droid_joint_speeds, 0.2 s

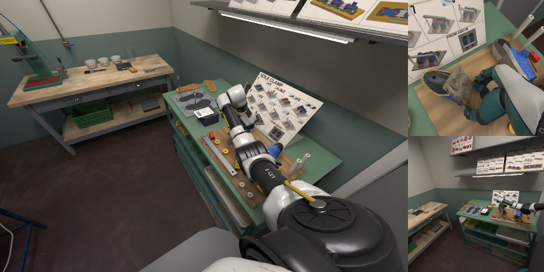R joints 45 26 54 -7 -103 137, 514 -562 119, 41 -12 -90, -82 -49 -31, 44, tips 16 15 125, 23 75 126, 6 72 125, -10 43 56, -22 42 51. Torso joints 415. Base. Head -30 45. Camera 66 -45 670, 61 -35 -71, -50 -87 0

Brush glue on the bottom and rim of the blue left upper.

[-0.28, 0.21, 0.37, 0.28, 0.21, -1.37, 0.70, 0.000, 0.000, 0.000, 0.000, 0.000, 0.000, 0.000, 0.000, 0.000, 0.000, 0.000, 0.000, 0.000, 0.000, 0.000, 0.000, 0.000, 0.000, 0.00, 0.00, 0.00]
